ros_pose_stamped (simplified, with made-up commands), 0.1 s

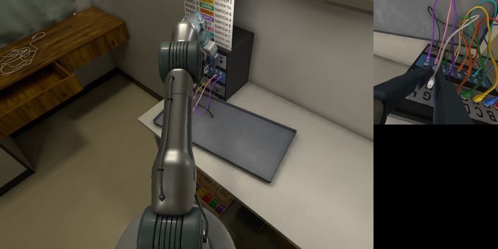R 689 465 990, 36 -5 -93, -1 100 -6, 10. Base. Camera -10 -149 1681, 40 49 -77, 70 -71 -9
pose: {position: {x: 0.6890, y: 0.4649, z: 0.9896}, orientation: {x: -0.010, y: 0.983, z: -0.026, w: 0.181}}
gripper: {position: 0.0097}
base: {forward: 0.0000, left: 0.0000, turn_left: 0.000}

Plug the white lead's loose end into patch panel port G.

pose: {position: {x: 0.6909, y: 0.4645, z: 0.9898}, orientation: {x: -0.010, y: 0.983, z: -0.026, w: 0.182}}
gripper: {position: 0.0000}
base: {forward: 0.0001, left: 0.0000, turn_left: 0.000}
